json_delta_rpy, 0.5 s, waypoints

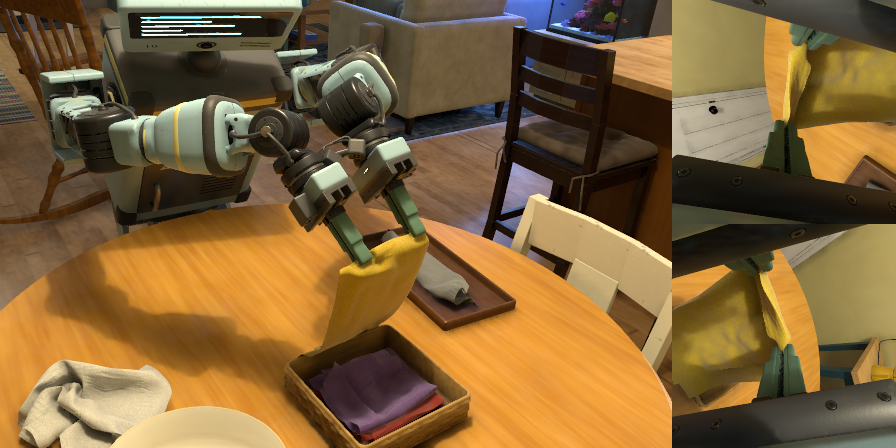R 802 -23 256, 73 25 -64, 67 -8 74, 2. L 793 73 272, 74 13 -66, -68 7 -73, 3. Base. Camera 1450 -469 717, -75 47 -47, 51 86 5

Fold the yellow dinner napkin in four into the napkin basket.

{"right": {"position": {"x": 29.2, "y": 0.3, "z": -20.0}, "rotation": {"roll": 0.3, "pitch": -5.8, "yaw": -0.6}, "grip": 0.03}, "left": {"position": {"x": 24.8, "y": 2.8, "z": -25.0}, "rotation": {"roll": 0.1, "pitch": -5.6, "yaw": -0.7}, "grip": 0.00}, "base": {"forward": 0.0, "left": -1.0, "turn_left": 0.0}}
